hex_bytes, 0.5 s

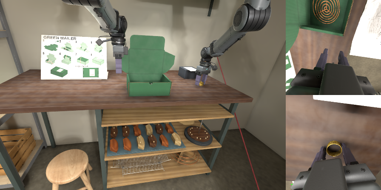R 428 320 922, 0 100 0, 87 0 49, 53. L -113 194 694, 0 100 0, 16 0 -99, 36. Base. Camera 336, 2 43 90, 100 -6 0

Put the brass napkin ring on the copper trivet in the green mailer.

80377F65F80080080093D8008008008008008009E7800800800
